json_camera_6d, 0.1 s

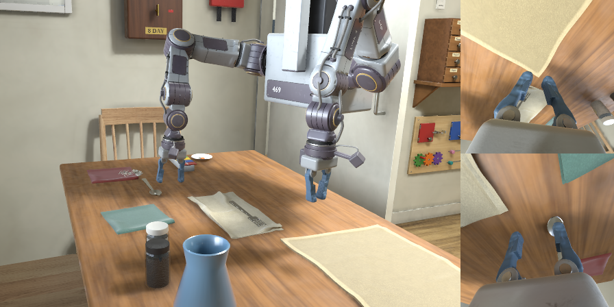R -178 72 1320, -11 96 24, -91 -1 -41, 49. L 192 91 992, -4 97 25, -78 13 -62, 16. Base. Camera 463, 3 -97 -25
{"right": {"position": [-0.178, 0.072, 1.320], "rotation": [0.390, 0.265, -0.882, -0.914, -0.006, -0.405], "gripper": 0.049}, "left": {"position": [0.192, 0.091, 0.992], "rotation": [0.627, 0.216, -0.748, -0.778, 0.127, -0.615], "gripper": 0.016}, "base": [0.000, 0.000, 0.000]}

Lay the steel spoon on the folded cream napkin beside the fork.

{"right": {"position": [-0.218, 0.070, 1.335], "rotation": [0.396, 0.249, -0.884, -0.917, 0.059, -0.394], "gripper": 0.049}, "left": {"position": [0.192, 0.091, 0.991], "rotation": [0.627, 0.214, -0.749, -0.778, 0.127, -0.615], "gripper": 0.016}, "base": [0.000, 0.000, 0.000]}
